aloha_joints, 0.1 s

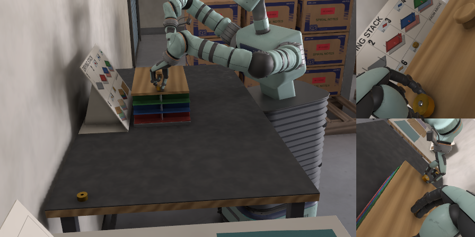R joints 141 75 -103 112 136 -56 16, 498 -95 1046, 1 1 -100, 53 85 1, 45, tips 13 11 105, 17 68 105, 3 68 105. L joints 100 59 -61 85 111 -78 33, 644 126 981, 0 0 -100, -77 64 0, 6, tips 1 -27 104, 23 -55 106, 5 -37 58. Torso joints 139. Base. Camera 1120 1454 1444, -35 -85 -39, -92 39 -3
[1.742, 1.028, -1.067, 1.487, 1.934, -1.364, 0.567, 0.08, 0.001, -0.027, 0.104, 0.023, -0.055, 0.106, 0.005, -0.037, 0.058, 2.453, 1.307, -1.790, 1.954, 2.381, -0.970, 0.281, 0.55, 0.013, 0.011, 0.105, 0.017, 0.068, 0.105, 0.003, 0.068, 0.105, 0.139, 0.000, 0.000, 0.000]

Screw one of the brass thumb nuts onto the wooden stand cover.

[1.742, 1.029, -1.067, 1.490, 1.936, -1.365, 0.568, 0.03, -0.002, -0.028, 0.104, 0.027, -0.052, 0.105, 0.005, -0.037, 0.058, 2.454, 1.308, -1.790, 1.956, 2.380, -0.970, 0.282, 0.56, 0.013, 0.010, 0.105, 0.017, 0.067, 0.105, 0.003, 0.068, 0.105, 0.139, 0.000, 0.000, 0.000]
